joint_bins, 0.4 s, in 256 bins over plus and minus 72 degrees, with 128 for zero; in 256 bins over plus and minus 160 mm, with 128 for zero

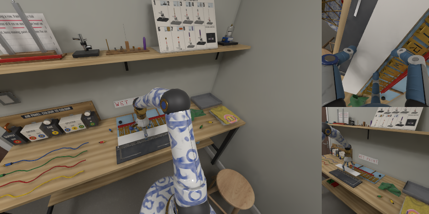R joints 10 33 23 97 -16 54 20, 535 55 945, -2 -2 -100, 100 0 -2, 84, tips 0 -56 147, 39 25 146, -41 25 146. Torso joints 540. Base. Camera 20 121 1576, 73 -27 -62, -35 -94 0

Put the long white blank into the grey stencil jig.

128 128 128 128 128 128 128 125 128 128 128 128 128 128 128 128 128 128 78 128 128
